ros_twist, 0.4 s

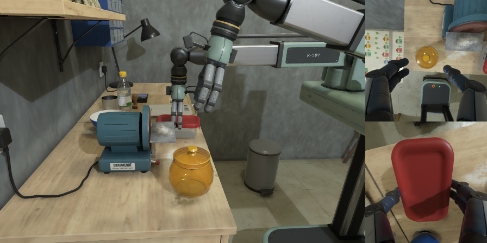R 694 -170 69, 0 -1 -100, 14 99 -1, 91, tips 0 -57 145, 12 51 146, -12 51 146. L 661 167 252, 29 5 -95, 1 -100 -5, 69, tips 0 44 145, 12 -43 147, -12 -43 146. Camera 748 724 418, -7 -93 -37, -100 7 2

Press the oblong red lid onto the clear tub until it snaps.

right_twist: {linear: {x: -0.002, y: 0.000, z: 0.002}, angular: {x: 0.00, y: 0.00, z: 0.00}}
right_gripper: {position: 0.076}
right_thumb: {thumb_x: 0.000, thumb_y: 0.000, thumb_z: 0.000}
right_index: {index_x: 0.000, index_y: 0.000, index_z: 0.000}
right_middle: {middle_x: 0.000, middle_y: 0.000, middle_z: 0.000}
left_twist: {linear: {x: 0.000, y: 0.000, z: 0.000}, angular: {x: 0.00, y: 0.00, z: 0.00}}
left_gripper: {position: 0.071}
left_thumb: {thumb_x: 0.000, thumb_y: 0.000, thumb_z: 0.000}
left_index: {index_x: 0.000, index_y: 0.000, index_z: 0.000}
left_middle: {middle_x: 0.000, middle_y: 0.000, middle_z: 0.000}
